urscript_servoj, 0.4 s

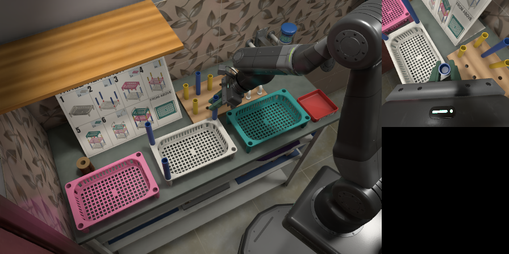R joints 8 33 93 51 37 94, 582 -7 159, 47 41 -78, 65 -76 0, 19. Torso joints 461. Camera 189 515 1000, 38 -40 -83, -74 -67 -2
servoj([0.1333, 0.5838, 1.6232, 0.8860, 0.6451, 1.6479])
rq_move(210)
set_torso([0.461])

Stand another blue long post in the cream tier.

servoj([0.1308, 0.6163, 1.6254, 0.9106, 0.6263, 1.6182])
rq_move(253)
set_torso([0.460])
